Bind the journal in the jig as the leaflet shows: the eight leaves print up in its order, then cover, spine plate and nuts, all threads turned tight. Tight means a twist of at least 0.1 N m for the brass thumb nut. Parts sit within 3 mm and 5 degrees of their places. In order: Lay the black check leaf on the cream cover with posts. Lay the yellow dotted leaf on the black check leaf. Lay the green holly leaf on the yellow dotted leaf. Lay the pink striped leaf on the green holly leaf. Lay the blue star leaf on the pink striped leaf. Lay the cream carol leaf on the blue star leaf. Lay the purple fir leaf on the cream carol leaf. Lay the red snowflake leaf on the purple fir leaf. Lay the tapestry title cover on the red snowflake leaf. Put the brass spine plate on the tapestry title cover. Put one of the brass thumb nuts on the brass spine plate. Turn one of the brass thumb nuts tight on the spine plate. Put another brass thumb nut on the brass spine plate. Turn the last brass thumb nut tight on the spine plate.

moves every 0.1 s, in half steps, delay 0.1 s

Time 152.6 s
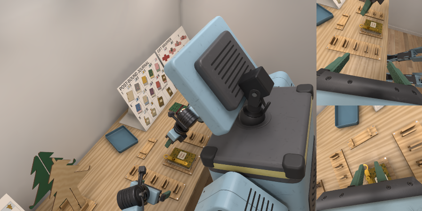C539 R494739468452586515561521576030e577696513 L483730399532571563589500455110e482710292

R489480532510500532500
R493486519507500521500
hold
hold
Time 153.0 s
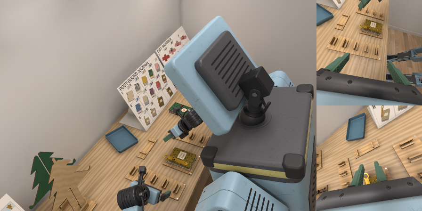C539 R493736473439577520558526577030e584695514 L483730399532571563589500455110e482710292

R500500500
hold
B500498500
B500495500
B500492500
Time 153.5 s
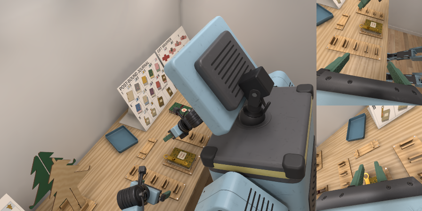C539 R493736473439577520558526577030e584695515 L483730400532571563589500455110e482710293

B500488500
B500485499
B500482499
B500479500
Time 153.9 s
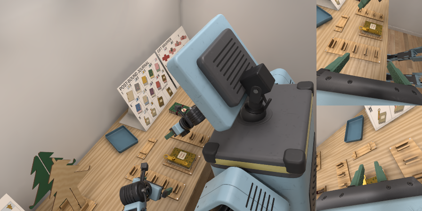C539 R496736478439577520558526577030e587695521 L486730405532571563589500455110e485710298

B500476500
B501473499
B501471499
B500469499
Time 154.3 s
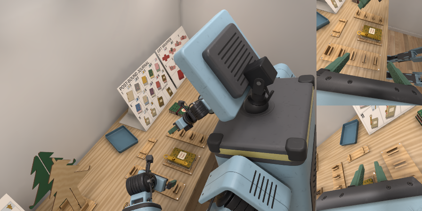C539 R501736488439577520558526577030e592695531 L490730415532571563589500454110e490710309

B500467499
B500465499
B500464499
B500462499
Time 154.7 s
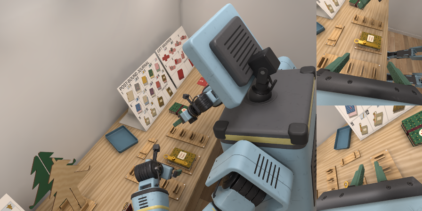C539 R508736501439577520558526577030e600695544 L497730428532571562589500454110e497710323

B501462499
B501461499
B500462499
B500462499
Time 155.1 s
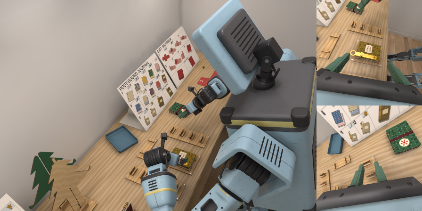C539 R516736517439577520558526577030e608695560 L505730444532571562589500454110e504710338

B500462499
B500462499
B501463500
B501465500
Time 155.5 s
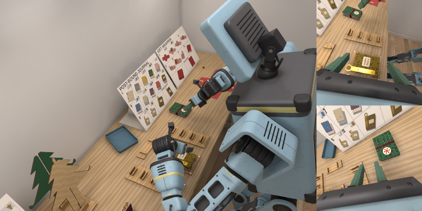C539 R524736532439577520559526577030e615695574 L513730459533571562589500454110e511710353

B500467499
B500469499
B500471499
B500473499
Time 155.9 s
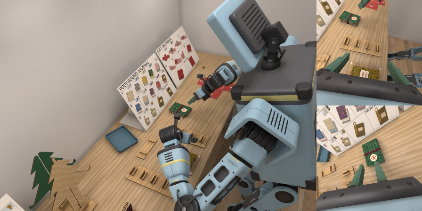C539 R530736545439577520559526577030e622695587 L519730472533571562589500453110e517710366

B500475499
B500478500
B500481500
B500485500
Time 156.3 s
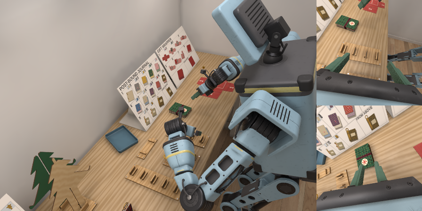C539 R535736555439577520559526576030e627695595 L524730481533571562588500453110e522710375

B501488499
B501491499
B500495500
hold
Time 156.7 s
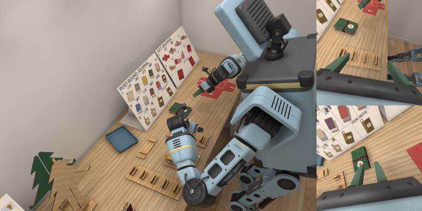C539 R537736559439577520559526576030e629695599 L526730486533571562588500453110e523710379

hold
hold
hold
hold
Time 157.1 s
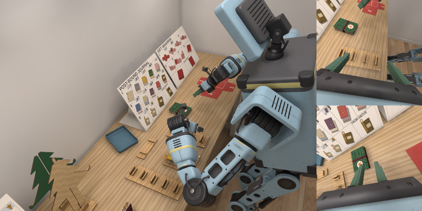C539 R537736559439577521559526576030e629695599 L526730486533571562588500453110e523710378

hold
hold
R510504544518474486506
R520510591537446473500
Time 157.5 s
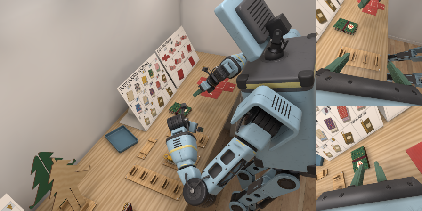C539 R538736560440577520557524578030e631693600 L526730486533571562588500453110e524710378

R525510611542438468500
R528512609543438466500
R528510609543436466500
R526508609543436466500
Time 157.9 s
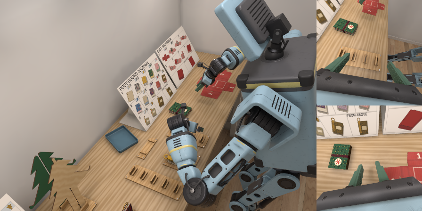C539 R543739584450584521516485598036e641680605 L526730486533571562588500453110e524710378

R526508609543436466500e519462507
R525508611543436466500
R525508611543436466500
R524510608541436466500
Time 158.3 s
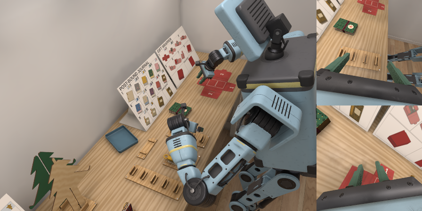C539 R549741608461588528464458583036e644673606 L526730486533571562588500453110e524710378

R523508610541436466500
R523508610541436464500
R521508610541436464500
R521510610541436464500
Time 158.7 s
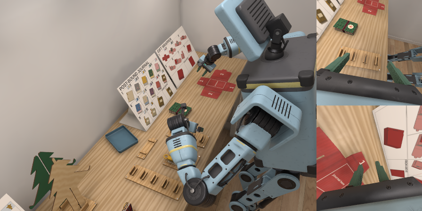C539 R554742632469587538421454540036e645672607 L526730486533571562588500453110e524710378

R521512610539438465500e491492502
R520514607539438463500
R517514604539440465500
R515518596534444468500
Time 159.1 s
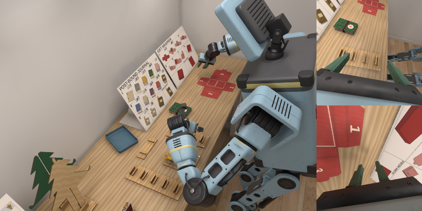C539 R558745656472582550404475487036e642671607 L526730486533571562588500453110e524710378

R510524584530454473500
R505530566524464480500
R498536543514478487500
R494540523
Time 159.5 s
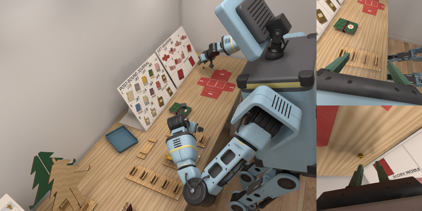C539 R561751673470577557411499455036e635675606 L526730486533571562588500453110e524710378

R494528507
R498510501
hold
hold
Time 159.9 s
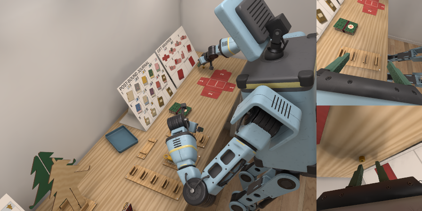C539 R560755675470577557412500453036e633677606 L526730486533571562588500453110e524710378

hold
hold
R499500498
hold
hold
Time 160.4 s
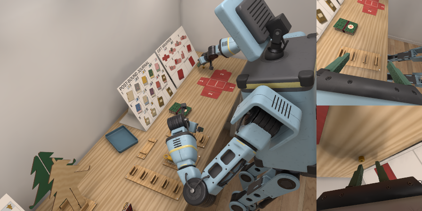C539 R559755675470577557412500453036e633677606 L526730486533571562588500453110e524710378

hold
R502502501
R506502500
R511500499
R513498499
R513500499
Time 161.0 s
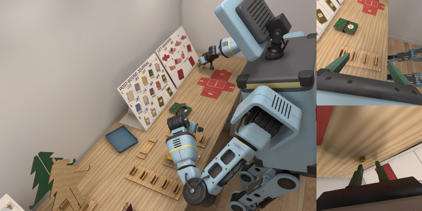C539 R561755675470577557412500453036e635677606 L526730486533571562588500453110e524710378

R511502499
R511500499
R508502500
R504508499
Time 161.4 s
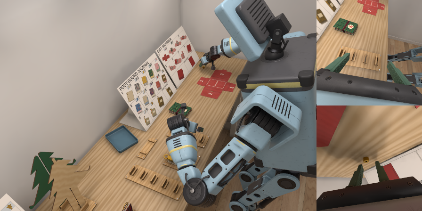C539 R563755675470577557412500453036e637676606 L526730486533571562588500453110e524710378

R502512501
R500512500
R500512500
R500512500
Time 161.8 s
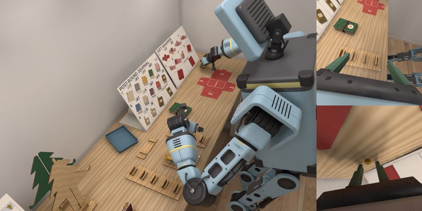C539 R564758675470577557412500453036e636678606 L526730486533571562588500453110e524710378

R500510500
R500510500
R500512500
R500500500
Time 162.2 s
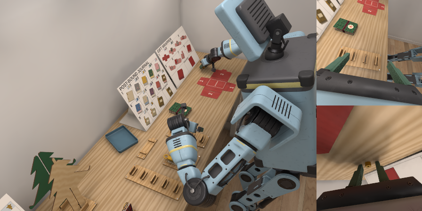C539 R564759675470576557412500453036e635679606 L526730486533571562588500453110e524710378

hold
hold
hold
hold
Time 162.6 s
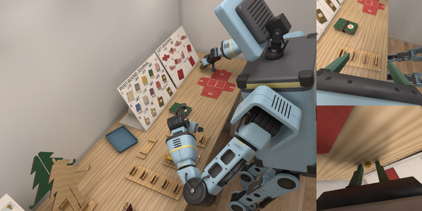C539 R564759675470577557412500453036e635678606 L526730486533571562588500453110e524710378

hold
hold
R500498500500500500464
hold
hold
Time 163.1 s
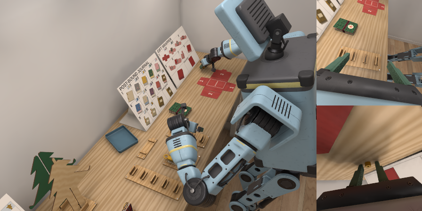C539 R564759675470577557412500453019e635678606 L526730486533571562588500453110e524710378

hold
hold
hold
R500482500
R500462500
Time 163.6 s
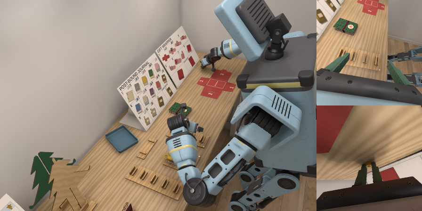C539 R564759675470577557412500453016e636678606 L526730486533571562588500453110e524710378

R500440500
R500426500
R498418501
R498424499
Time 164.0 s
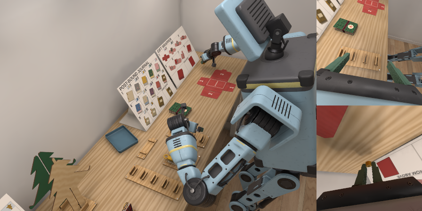C539 R564744675470576557412500453016e642671607 L526730486533571562588500453110e524710378

R500454500
hold
hold
hold
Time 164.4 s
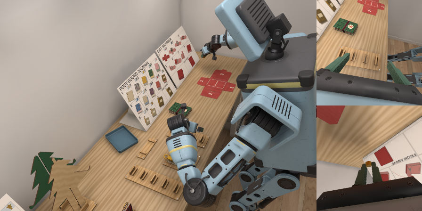C539 R564736675470577557412500453016e644669607 L526730486533571562588500453110e524710378

R500500500
B500502500
B500505500
B500508500
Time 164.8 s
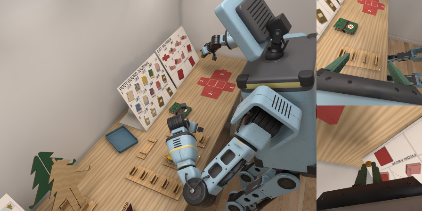C539 R563737674470577557412500453016e643669606 L526730485533571562588500453110e523710378

B500512500
B500515500
B500519500
B500522500
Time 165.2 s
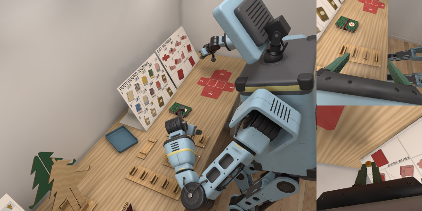C539 R560737668470577557412500453016e640669601 L523730480533571562588500453110e520710372

B500524500
B500526500
B500529500
B500532500
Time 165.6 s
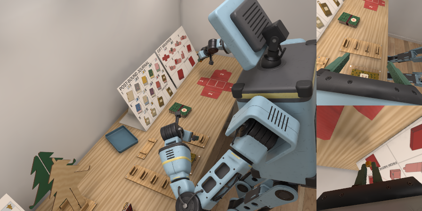C539 R555737658470577557412500453016e635669590 L517730469533571562588500453110e515710362

B501533500
B501535500
B500536500
B500537500
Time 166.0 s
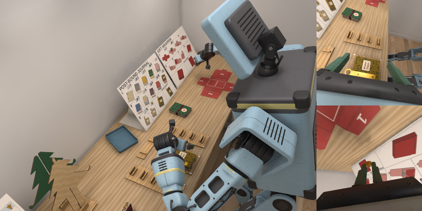C539 R547737645470577557412500453016e627669577 L510730456533571562588500453110e507710348

B500538500
B500539500
B500539500
B500538500
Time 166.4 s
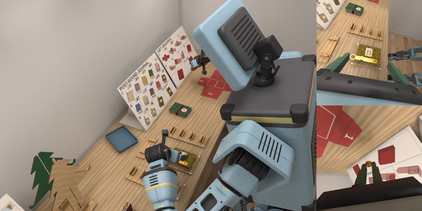C539 R540736629470577557412500453016e619669562 L502730441533571562588500453110e499710333

B500538500
B500537500
B501536500
B501534500
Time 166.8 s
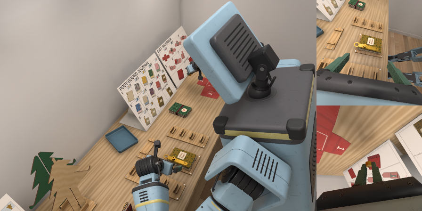C539 R532736615470577557412500453016e612669548 L494730426533571562588500453110e492710319

B500532500
B500531500
B500528500
B500526500
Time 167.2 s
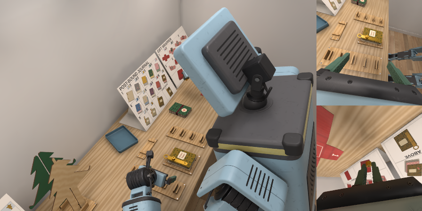C539 R525736603470577557412500453016e605669536 L488730414533571562588500453110e485710307

B500523500
B500520500
B500517500
B500514500
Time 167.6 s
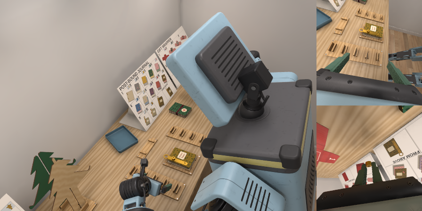C539 R521736595470577557412500453016e601669527 L484730406533571562588500453110e481710299

B500510500
B500506500
B500503500
hold
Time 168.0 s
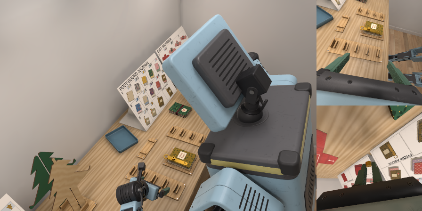C539 R520736592470577557412500453016e600669525 L482730403533571562588500453110e480710296

hold
hold
R498500491500498500500
R495502451498482499500
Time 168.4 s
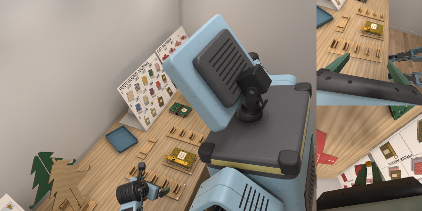C539 R520736592470577557412500453016e600669525 L482730403533571562588500453110e480710296

R490504408498466499500
R489504389498460501500
R487504384496458501500
R486506386494458498500
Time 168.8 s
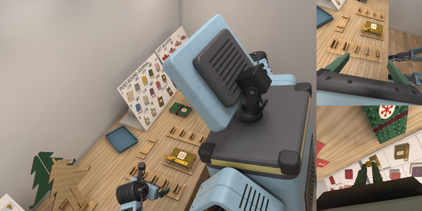C539 R517737569455577545428499430016e611667524 L482730403533571562588500453110e480710296

R487506384496456499500
R489504385496458501500
R490504381496458501500
R491504383496458499500
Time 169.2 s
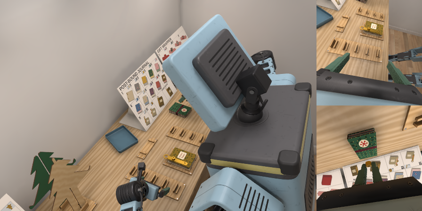C539 R515738544444578527453498412016e616666522 L482730403533571562588500453110e480710296

R491504383496458499500
R491504383496460499500
R493504384496460499500
R493502382498460501500
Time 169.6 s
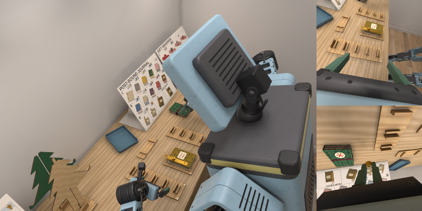C539 R513739518440579507483496402016e617666522 L482730403533571562588500453110e480710296

R495502384498462501500e484500504
R495504384498462501500
R495502384498462501500
R501506384498464499500
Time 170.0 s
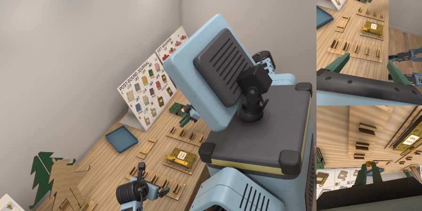C539 R512740493439579489512495401016e613668523 L482730403533571562588500453110e480710296

R502504388499468502500
R504506389499470502500
R505506391501472502500
R508506396501476502500
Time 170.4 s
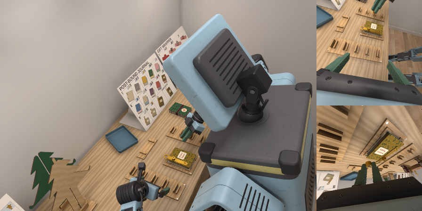C539 R513741468443578475535496406016e604673524 L482730403533571562588500453110e480710296

R511508401503480505500
R513512416503484505500
R514514435503490505500e466532495
R510520463501494502500
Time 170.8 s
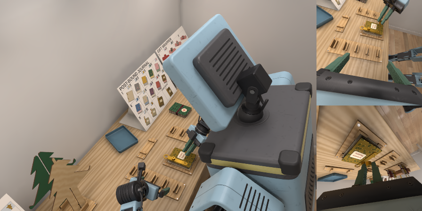C539 R515744450443577470546499411016e595681522 L482730403533571562588500453110e480710296

R503522488
R500516500
hold
hold
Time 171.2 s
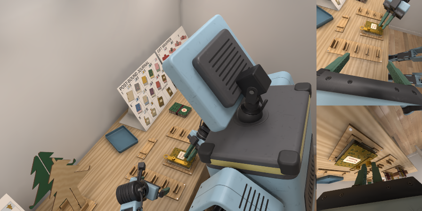C539 R516747448443577470547500412016e594683522 L482730403533571562588500453110e480710296

hold
hold
hold
R499498502
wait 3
R486502490
